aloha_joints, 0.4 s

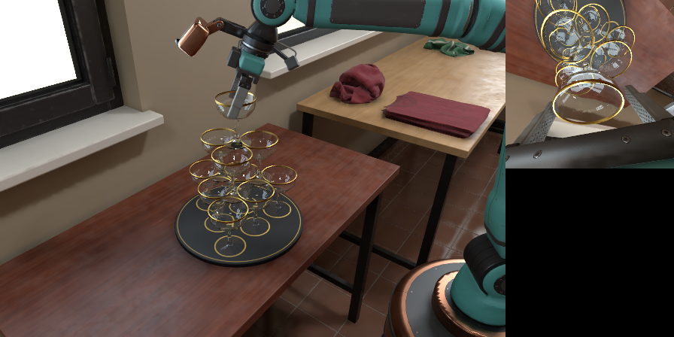R joints -45 3 84 2 71 -7, 560 505 1098, 24 29 -93, -78 63 0, 106. Camera -98 1020 1428, 65 -56 -52, -66 -75 -1
[-0.778, 0.053, 1.460, 0.044, 1.238, -0.119, 0.96]

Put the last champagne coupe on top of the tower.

[-0.767, -0.011, 1.413, 0.046, 1.350, -0.125, 1.00]
